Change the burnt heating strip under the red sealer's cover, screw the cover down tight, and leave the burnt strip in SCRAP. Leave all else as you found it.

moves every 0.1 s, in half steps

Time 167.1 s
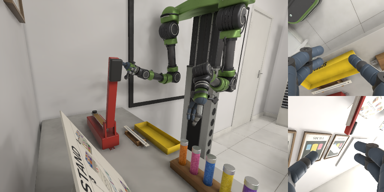C513 R471509459477497403583551479062t500460645i512539646m488539646e565530564 L559565407483598503492501400042t500530646i512471647m488471647e633531478

R474600476586514491500 L493494502497526487500
R477600479586510491500 L493494502496526486500
R480600482588504491500 L493494504495528488500
R485598486588500491500 L495494505495528488500
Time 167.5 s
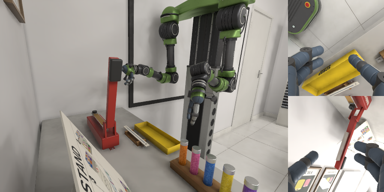C513 R467526455472540413585553497062t500460645i512539646m488539646e559532561 L558565407490599502478500402042t500530646i512471647m488471647e632532476

R490598491588494489500 L495494505497528489500
R493596496587490487500 L495494503497526489500
R496594501587486485500 L495494503496522491500
R501590504588484483500 L495494503498520491500
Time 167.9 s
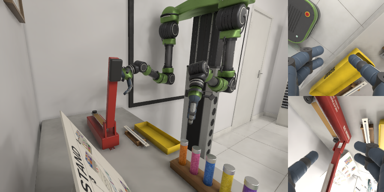C513 R465542454478575438587543522062t500460645i512539646m488539646e550533553 L557564407496600501465500406042t500530646i512471647m488471647e630532475

R504582509586480483500 L495496503498516493500
R507572512582478482500 L497496503497514495500
R508560515574478481500 L499498504499510498500
R510548515564482480500 L499498504499508498500
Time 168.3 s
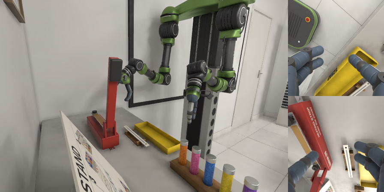C513 R466554457491596475587520545062t500460645i512539646m488539646e540532541 L557563408499600500457500409042t500530646i512471647m488471647e630532474

R511534513550486483500
R509522513537490487500
R506510508523492492500
R505504505514496496500 L502498501
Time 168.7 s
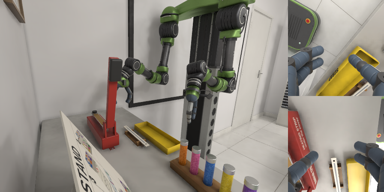C513 R467559459499600497584502554062t500460645i512539646m488539646e534531534 L557563408500600500456500410042t500530646i512471647m488471647e630532474

hold
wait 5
R501498502 L501498502
hold
hold
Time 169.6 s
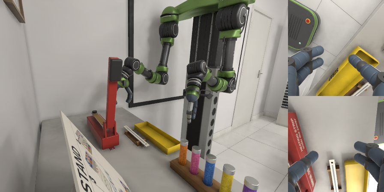C513 R467559459500600500584500554062t500460645i512539646m488539646e534531533 L557563408500600500456500410042t500530646i512471647m488471647e630532474

L501498502 B502500499
R501500502 B509501496
B521502490
B535503484
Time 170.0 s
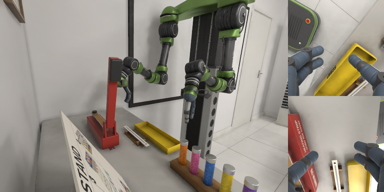C513 R464559459500600500585501553062t500460645i512539646m488539646e531531531 L552563406500600500454500411042t500530646i512471647m488471647e627532471

B546504479
L493504494 B552505476
B554505475
B551504476
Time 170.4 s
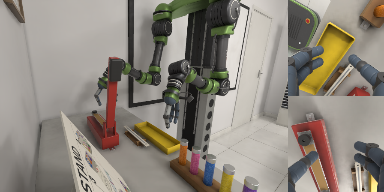C513 R443560452500600500588500547062t500460645i512539646m488539646e518531521 L528564393501600501448501414042t500530646i512471647m488471647e609532455

B545503479
B534502483
B521502489
hold
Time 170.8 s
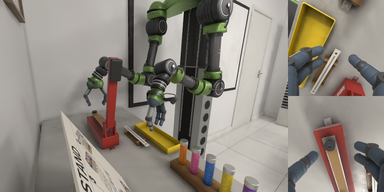C513 R431560450500600500590500543062t500460645i512539646m488539646e508531515 L513563387501600500445501417042t500530646i512471647m488471647e596532445

hold
hold
hold
hold
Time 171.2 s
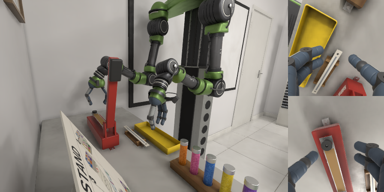C513 R433559451500600500590500543062t500460645i512539646m488539646e508531515 L515563388500600500445500417042t500530646i512471647m488471647e596532445

hold
hold
hold
hold
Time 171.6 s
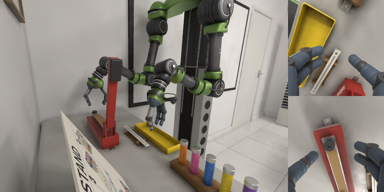C513 R432559450500600500590500543062t500460645i512539646m488539646e508531515 L514563388500600500445501417042t500530646i512471647m488471647e595532444

hold
hold
hold
hold
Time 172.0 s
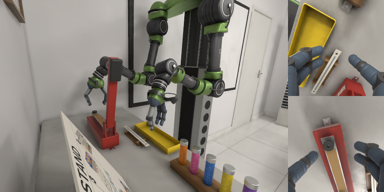C513 R432559450500600500590500543062t500460645i512539646m488539646e508531515 L514563388500600500445500417042t500530646i512471647m488471647e595532444

hold
R499520498
R493540494
R494552492
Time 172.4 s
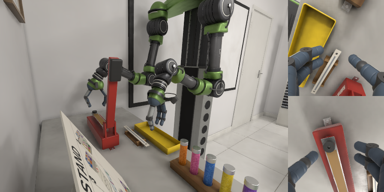C513 R432563449500600500590500543062t500460645i512539646m488539646e508531515 L514563388500600500445500417042t500530646i512471647m488471647e595532444

R493552494
R497546497
R500538500
R502526501
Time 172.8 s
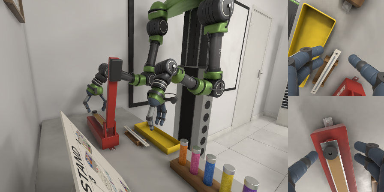C513 R431570449500600500590500543062t500460645i512539646m488539646e508531515 L514563388500600500445500417042t500530646i512471647m488471647e595532444

hold
hold
hold
hold
hold
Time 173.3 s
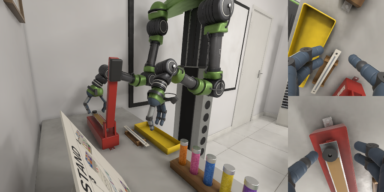C513 R431571449500600500590500543062t500460645i512539646m488539646e508531515 L514563388500600500445500417042t500530646i512471647m488471647e595532444

R516498509
R532498513
R543498504500502500500
R544498492
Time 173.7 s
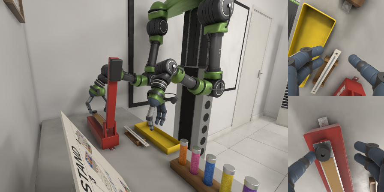C513 R435571449500600500590500543066t500456646i512539646m488539646e511531517 L514563388500600500445500417042t500530646i512471647m488471647e595532444

R543500487
R542500491t500506500
R536498506t500508500
R529498523t500510500
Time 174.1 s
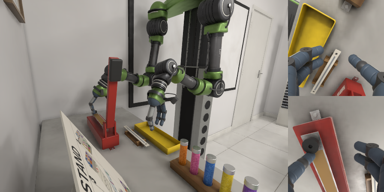C513 R440571447500600500590500543066t500456646i512539646m488539646e513532518 L514563388500600500445501417042t500530646i512471647m488471647e595532444

R514498537t500509500
R502500546t500508499
R486500548
R475500543
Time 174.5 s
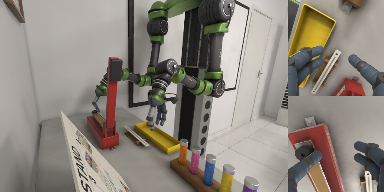C513 R441571453500600500590500543054t500468644i512539646m488539646e516533522 L515563388500600500445500417042t500530646i512471647m488471647e595532444

R465500528t500496501
R461500514t500494501
R464500496t500492501
R472500482t500490501
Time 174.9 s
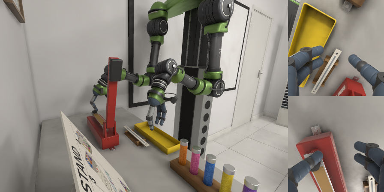C513 R436571456500600500591500542053t500469644i512539646m488539646e514532522 L514563388500600500445500417042t500530646i512471647m488471647e595532444

R484498468t500488501
R497498458t500487501
R514498452t500488501
R530498452
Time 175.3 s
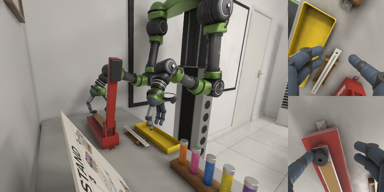C513 R435571451500600500591500542070t500452646i512539646m488539646e511532518 L514563388501600500445500417042t500530646i512471647m488471647e595532444

R538498467
R540496484t500504500
R534496505t500506500
R525498522t500508500
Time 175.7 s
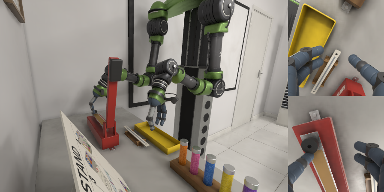C513 R441571448500600500590500543069t500453646i512539646m488539646e513532518 L515563388500600500445500417042t500530646i512471647m488471647e595532444

R513500535t500508500
R500500544t500509500
R486500548t500508500
R473500551
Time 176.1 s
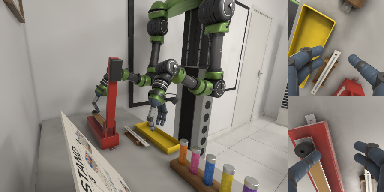C513 R442570452500600500590500544055t500466645i512539646m488539646e516532522 L515563387500600501445501417042t500530646i512471647m488471647e595532444

R463500537
R460502518t500494500
R462500496t500492500
R471500479t500491500
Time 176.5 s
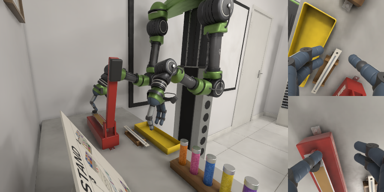C513 R436571456500600500591500542055t500467645i512539646m488539646e514532522 L514563388500600500444500417042t500530646i512471647m488471647e595532444

R484498467t500490501
R499498460t500490501
R517496455t500493501
R530498459
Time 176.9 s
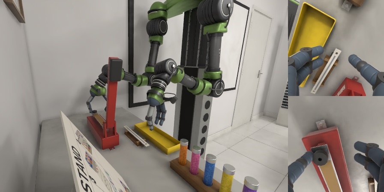C513 R435571451500600500591500542070t500452646i512539646m488539646e511532518 L514563388501600500445500417042t500530646i512471647m488471647e595532444

R537498471t500503500
R540498484t500506500
R534498503500498500500t500508499
R526498520t500510499
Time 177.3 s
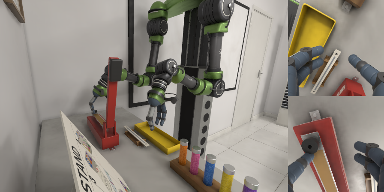C513 R440570448500600500590500543068t500454645i512539646m488539646e513532518 L515563388500600500445500417042t500530646i512471647m488471647e595532444

R513500535t500510499
R502500544t500509500
R486500548t500506500
R474500549
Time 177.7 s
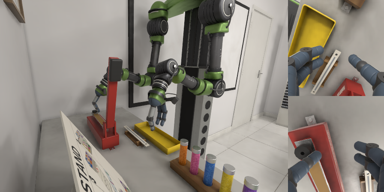C513 R442570453500600500590500544055t500467645i512539646m488539646e516533522 L515563387500600500445500417042t500530646i512471647m488471647e595532444

R464500531t500498501
R460500516t500494501
R464500496t500492501
R470500481t500490501
